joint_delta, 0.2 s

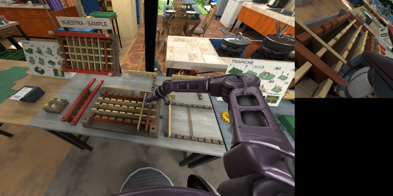R joints 86 39 -115 89 117 -33 -43, 500 -75 71, -4 0 -100, 26 97 -1, 11, tips 13 28 104, 20 52 105, 5 52 105, -9 35 47, -18 35 42. Torso joints 709. Base. Camera 128 -12 606, 64 -8 -76, -12 -99 0

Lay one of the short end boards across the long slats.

R497498501497500500498499t500498500i500501500m500501500r500500500l500500500 B500500500
